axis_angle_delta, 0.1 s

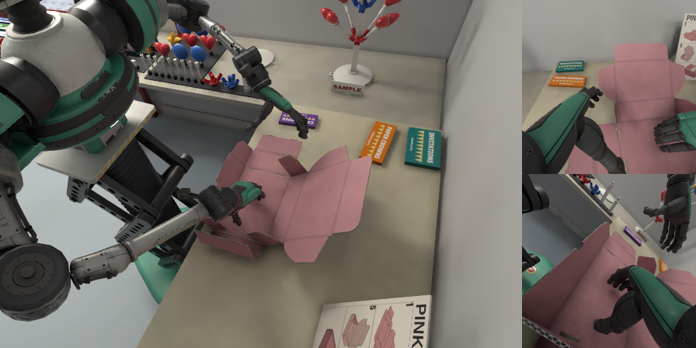R 383 -2 27, 4 1 -100, -2 100 1, 73, tips 15 3 124, 21 91 126, 3 91 125, -13 91 122, -28 92 108. L 416 191 136, 2 -59 -81, -97 -19 11, 96, tips 15 35 108, 21 -129 109, 4 -123 112, -14 -115 113, -31 -108 98. Base. Camera 670 -374 773, -30 53 -79, 92 37 -11

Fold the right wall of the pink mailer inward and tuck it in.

right position: 0.0 0.0 0.0; gripper: 7.4; thumb: 0.0 0.0 0.0; index: 0.0 0.0 0.0; middle: 0.0 0.0 0.0; ring: 0.0 0.0 0.0; little: 0.0 0.0 0.0
left position: 0.0 0.0 0.0; thumb: -0.2 0.1 -0.1; index: 0.0 -0.1 -0.2; middle: 0.0 -0.7 -0.4; ring: 0.2 -1.3 -0.6; little: 0.0 -1.6 -1.4
base: 0.0 0.0 0.0
